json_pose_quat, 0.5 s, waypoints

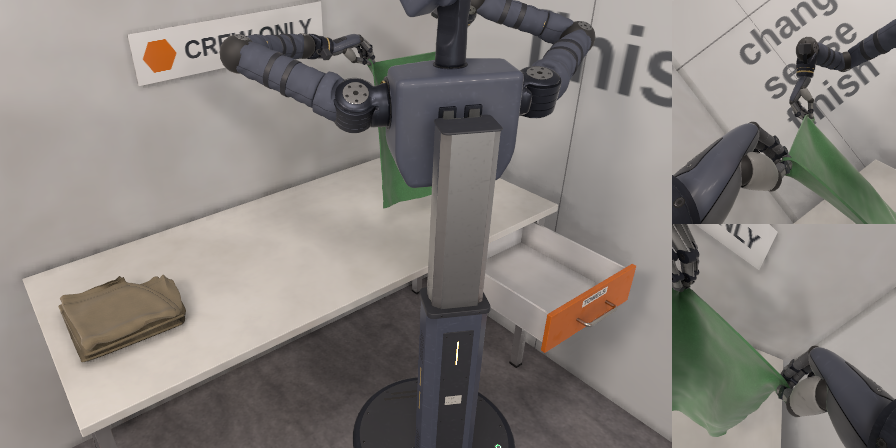R 527 -122 1362, 8 2 -100, 97 21 9, 0, tips 16 48 121, 20 60 126, 3 58 125, -12 52 122, -28 54 109. L 529 119 1361, 20 -63 -75, -23 71 -66, 0, tips 17 -49 121, 20 -58 125, 3 -54 125, -13 -50 122, -28 -53 109. Base. Camera -1286 388 1877, 86 -7 -51, -10 -99 -4
{"right": {"position": [0.527, -0.122, 1.362], "rotation": [0.025, 0.629, 0.776, 0.035], "gripper": 0.000, "thumb": [0.016, 0.048, 0.121], "index": [0.020, 0.060, 0.126], "middle": [0.003, 0.058, 0.125], "ring": [-0.012, 0.052, 0.122], "little": [-0.028, 0.054, 0.109]}, "left": {"position": [0.529, 0.119, 1.361], "rotation": [0.053, -0.143, 0.924, -0.351], "gripper": 0.000, "thumb": [0.017, -0.049, 0.121], "index": [0.020, -0.058, 0.125], "middle": [0.003, -0.054, 0.125], "ring": [-0.013, -0.050, 0.122], "little": [-0.028, -0.053, 0.109]}, "base": [0.000, 0.000, 0.000]}

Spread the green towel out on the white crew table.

{"right": {"position": [0.528, -0.120, 1.362], "rotation": [0.025, 0.628, 0.777, 0.034], "thumb": [0.021, 0.080, 0.100], "index": [0.019, 0.034, 0.114], "middle": [0.005, 0.046, 0.119]}, "left": {"position": [0.528, 0.123, 1.361], "rotation": [0.058, -0.146, 0.922, -0.354], "thumb": [0.021, -0.080, 0.100], "index": [0.020, -0.032, 0.113], "middle": [0.005, -0.044, 0.119]}, "base": [0.000, 0.000, 0.268]}
